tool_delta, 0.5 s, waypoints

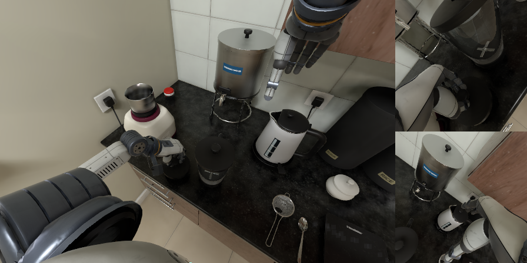R 164 180 291, 0 100 0, 53 0 85, 96, tips 15 -12 123, 21 106 124, 4 106 125, -13 107 122, -28 104 102. L -87 560 312, 0 100 0, -82 0 -58, 22, tips 15 -28 124, 22 -64 126, 4 -66 125, -12 -58 122, -27 -61 109. Head 32 50. Camera 1493, 0 77 64, 100 0 0

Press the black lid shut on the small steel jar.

R500500500 L447448390500500500486t504469487i498521492m500511496r500500500l500500500
